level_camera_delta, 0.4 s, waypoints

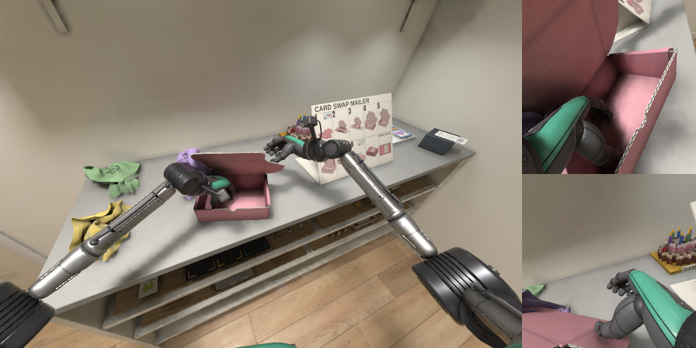R 30 344 488, -81 58 0, -3 -4 100, 64, tips 15 9 125, 21 88 125, 4 88 125, -13 89 122, -27 90 109. L -123 472 389, -1 100 1, -45 1 -89, 52, tips 15 -13 124, 24 -80 125, 6 -80 125, -9 -40 66, -21 -39 60. Base. Head -6 33. Camera 490, 1 66 75, 100 -1 0

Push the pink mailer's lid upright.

R466497513500500500506t501494499i500499500m500500500r500500500 L499517499499500501485t502491501i500500500m499501500r500500500l500500500 B500500500 E501500
